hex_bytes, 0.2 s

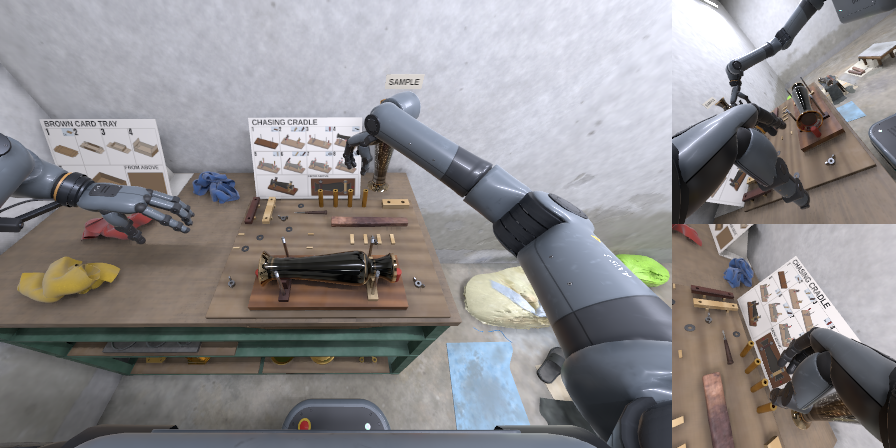R 66 392 607, 0 100 0, -64 0 77, 33, tips 16 22 123, 26 72 125, 6 71 125, -13 40 66. L -387 376 327, 25 97 4, -95 26 -17, 96, tips 17 10 123, 29 -103 125, 6 -104 125, -18 -103 121. Base. Head 0 47. Camera 601, 0 73 68, 100 0 0

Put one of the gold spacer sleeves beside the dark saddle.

800800800800800800A6C8008008008008008008008008008008008008008008008008008000008008008008008008008008008008008008008BB8007FE800800
